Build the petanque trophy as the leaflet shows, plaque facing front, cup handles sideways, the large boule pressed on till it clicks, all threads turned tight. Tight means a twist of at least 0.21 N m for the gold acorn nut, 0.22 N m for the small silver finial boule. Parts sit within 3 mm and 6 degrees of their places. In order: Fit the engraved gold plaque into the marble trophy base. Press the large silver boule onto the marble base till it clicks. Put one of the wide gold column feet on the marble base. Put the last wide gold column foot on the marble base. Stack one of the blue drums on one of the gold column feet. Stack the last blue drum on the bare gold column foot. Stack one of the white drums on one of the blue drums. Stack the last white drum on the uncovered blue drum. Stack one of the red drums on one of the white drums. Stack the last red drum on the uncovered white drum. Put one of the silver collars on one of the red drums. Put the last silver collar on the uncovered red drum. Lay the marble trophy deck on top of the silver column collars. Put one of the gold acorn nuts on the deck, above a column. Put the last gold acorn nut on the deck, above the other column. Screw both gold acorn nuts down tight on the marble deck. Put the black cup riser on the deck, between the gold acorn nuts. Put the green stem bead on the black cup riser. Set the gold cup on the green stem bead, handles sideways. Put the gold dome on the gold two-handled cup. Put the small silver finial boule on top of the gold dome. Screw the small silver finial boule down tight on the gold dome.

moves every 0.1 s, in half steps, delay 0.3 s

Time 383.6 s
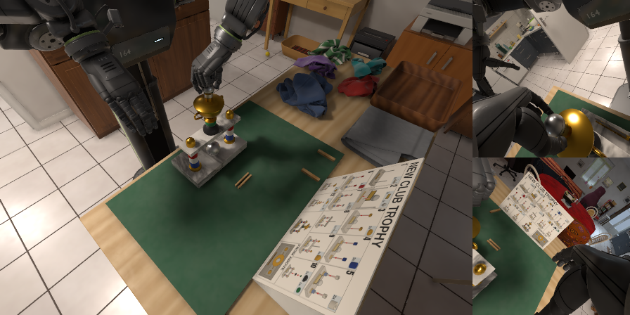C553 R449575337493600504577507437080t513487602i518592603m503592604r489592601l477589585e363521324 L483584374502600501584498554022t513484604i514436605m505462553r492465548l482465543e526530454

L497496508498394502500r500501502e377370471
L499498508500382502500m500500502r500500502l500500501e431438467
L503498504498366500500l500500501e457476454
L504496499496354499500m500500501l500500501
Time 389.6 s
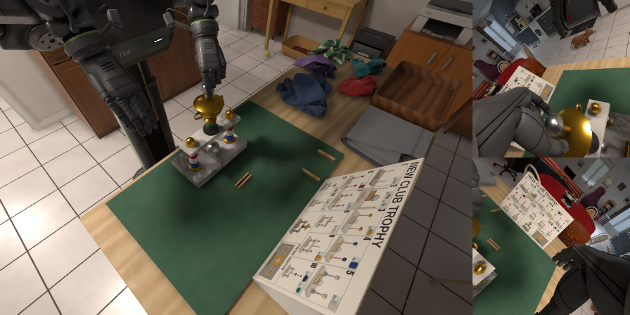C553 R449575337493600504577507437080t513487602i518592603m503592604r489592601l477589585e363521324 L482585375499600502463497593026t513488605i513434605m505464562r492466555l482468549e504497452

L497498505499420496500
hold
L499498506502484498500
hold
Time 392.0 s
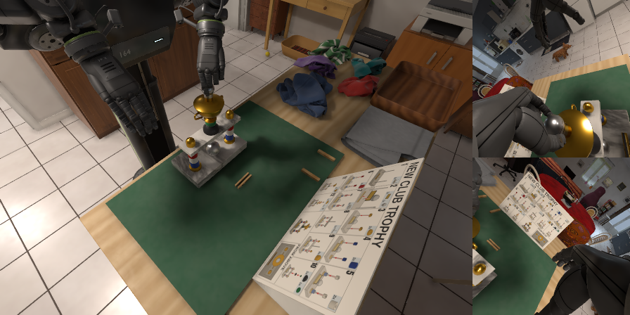C553 R449575337493600504577507437080t513487602i518592603m503592604r489592601l477589585e363521324 L482584375501600502509497600015t513480604i512441605m506463555r492467550l482467545e516509457

L500498502499652504500m500499499r500499499l500499499e524614430
L498498502499652506500
L498498502501646506500e486556401
L498498502501622506500e475520407
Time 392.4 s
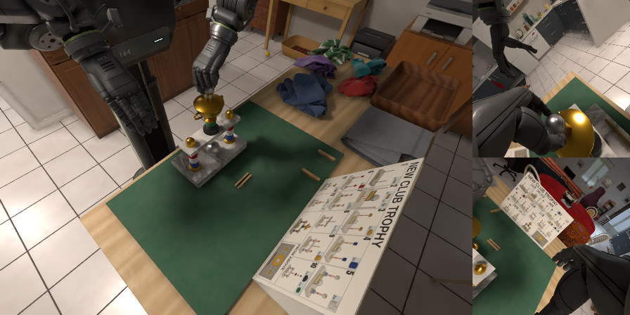C553 R449575337494600504577507437080t513487602i518592603m503592604r489592601l477589585e363521324 L482584375503600501573497568015t514480604i512441605m506463554r492466548l482466543e526528458

L498498502501582504500t498483495r499499499
hold
hold
hold
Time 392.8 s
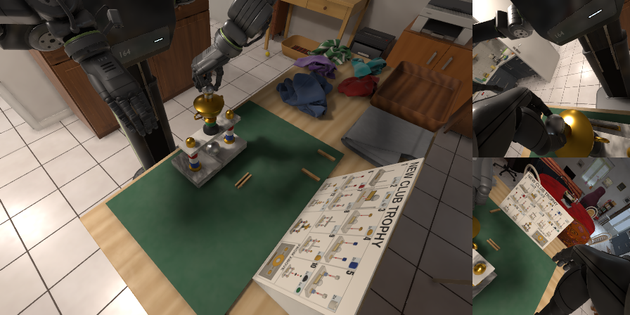C553 R449575337493600504577507437080t513487602i518592603m503592604r489592601l477589585e363521324 L483584375501600499600499502015t514480604i512441605m506463553r492465548l482465543e526539445

hold
hold
L498498502500494500500t498490498i502512498
L498498502500482500500t500499500i500501500
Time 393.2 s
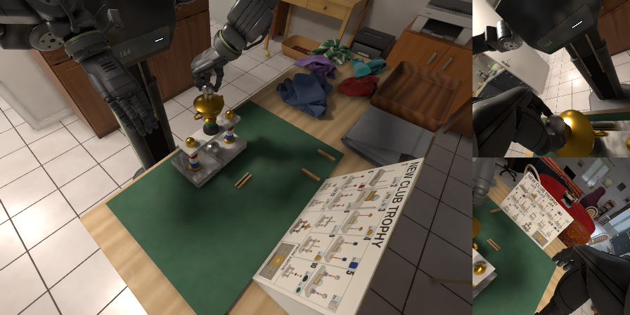C553 R449575337493600504577507437080t513487602i518592603m503592604r489592601l477589585e363521324 L483584375500600499599500489015t514480604i512441605m506463553r491464547l482465543e525539440

L498498502500444500500t500501500i500499500e512486541
L498498502500404500500t500501500i500498500
L499498504500372500500t500501500i500498500e513448591
L499498504498356502500t501502500i500498500
L499496504498352502500t500505500i500495500m500501503r500501502l500501502e477392580
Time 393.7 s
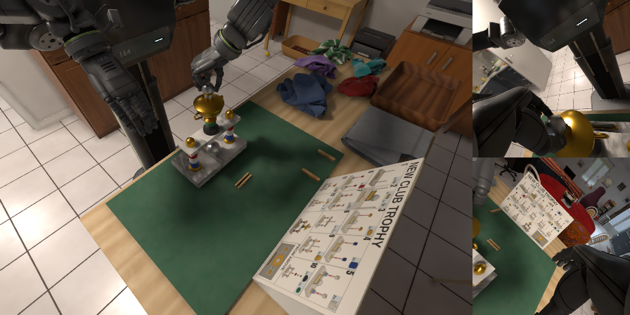C553 R449575337493600504577507437080t513487602i518592603m503592604r489592601l477589585e363521324 L482584374500600500600500498018t513482604i512439606m506463553r491464547l482465543e525538442

L497494505497354505500m500500505r500502505l500501504
L496494503496368503500m500500505r500500504e406328521
L494494503494382503500m500500505r500500502
L497496507496394503500m500500504r500500502l501501503e363344473
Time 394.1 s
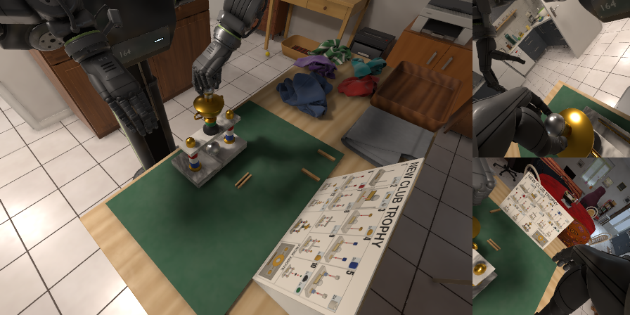C553 R449575337493600504577507437080t513487602i518592603m503592604r489592601l477589585e363521324 L483585374502600501577498564022t514484604i512436606m506463554r491465547l482466543e526528455

L499498508498392502500m500500503e409410473
L501498508500378502500i501500500e459470465
L504496501498364500500m500500501r500500502l500500502e464486445
L506496499495354497500t499500500e456490421
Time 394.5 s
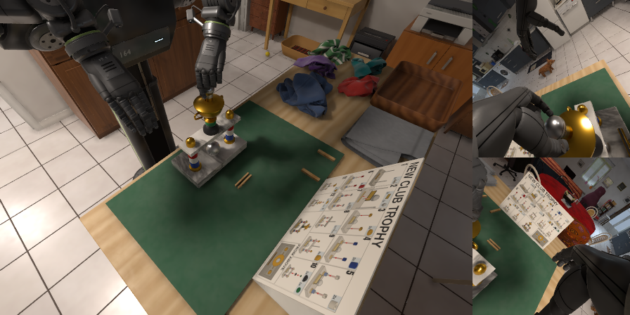C553 R449575337493600504577508437080t513487602i518592603m503592604r489592601l477589585e363521324 L482585374501600501520499598026t513487604i512434605m506463560r491466552l482467547e510502456

L502494498495350495500e454500404
L498496500497348494500r500500501
L494496503499374496500
L495498505499418496500
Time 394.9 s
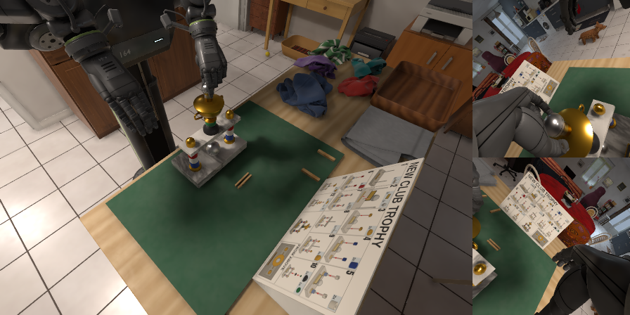C553 R450575337493600504577507437080t513487602i518592603m503592604r489592601l477589585e363521324 L483585375498600502454497589026t513488604i513434606m506463562r491466554l482467550e502497450

hold
hold
hold
hold
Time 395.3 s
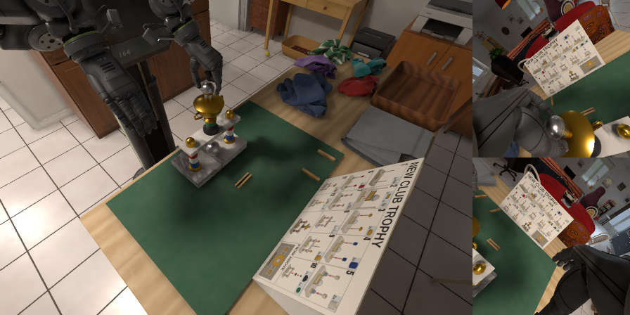C553 R449575337493600504577507437080t513487602i518592603m503592604r489592601l477589585e363521324 L482584374499600500408499539027t512488604i513434606m506463562r491466555l482467550e495497436

hold
L500498502500502500500t500494500i499506500
L500498502500504500500t500492500i499509500
L501498504500506500500t500494499i500506499l500500499
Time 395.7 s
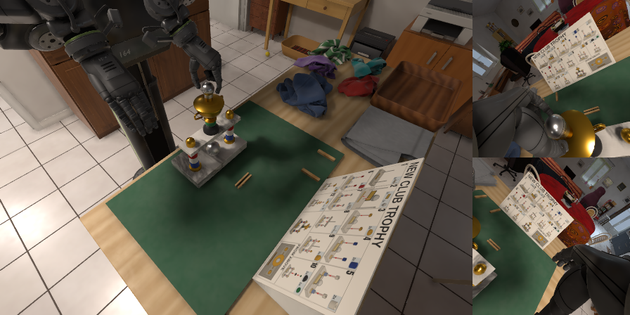C553 R449575337493600504577507437080t513487602i518592603m503592604r489592601l477589585e363521324 L482584375500600500405500532027t512488604i513434606m506463562r491466555l482467550e494497435

L501500504500508500500t500499500i500502500l501500500
L501500504500514500500t500496499i501507499
L500500502500526500500t501489498i502514497m500500498r500500498l500500498
L499500504500562500500t501481495i503521494m500500497l500500498e554518541
